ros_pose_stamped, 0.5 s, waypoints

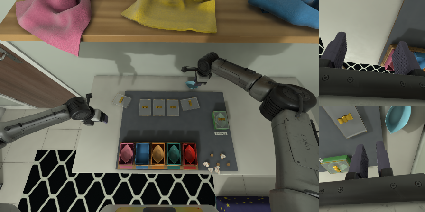R 623 -230 176, -1 0 -100, 100 -2 -1, 18. L 392 335 167, 0 0 -100, -1 -100 0, 81. Base. Head 0 69. Camera 216 0 822, 36 0 -93, 0 -100 0
right_pose: {position: {x: 0.6234, y: -0.2304, z: 0.1759}, orientation: {x: -0.714, y: -0.700, z: 0.001, w: 0.004}}
right_gripper: {position: 0.0184}
left_pose: {position: {x: 0.3924, y: 0.3353, z: 0.1674}, orientation: {x: -1.000, y: 0.004, z: 0.001, w: 0.002}}
left_gripper: {position: 0.0806}
base: {forward: 0.0000, left: 0.0000, turn_left: 0.000}
head: {pan: 0.001, tilt: 1.199}

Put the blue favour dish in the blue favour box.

right_pose: {position: {x: 0.6923, y: -0.2393, z: 0.1911}, orientation: {x: -0.827, y: -0.562, z: 0.002, w: 0.000}}
left_pose: {position: {x: 0.3923, y: 0.3352, z: 0.1673}, orientation: {x: -1.000, y: 0.004, z: 0.000, w: 0.001}}
base: {forward: -0.0001, left: -0.0002, turn_left: 0.000}
head: {pan: 0.003, tilt: 1.199}
